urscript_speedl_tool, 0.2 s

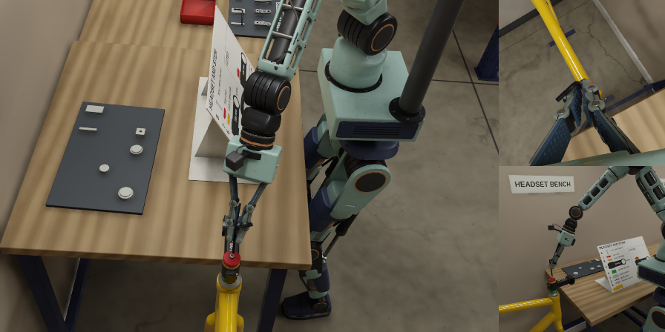R 50 916 633, -13 86 -48, -96 0 27, 4. Base. Camera 1167, 6 75 66, 100 -8 0

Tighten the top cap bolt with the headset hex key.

speedl(in_tool([0.004, 0.009, -0.004, 0.35, -0.02, -0.63]), a=5)
rq_move(255)
set_base([0.000, 0.000, 0.00])
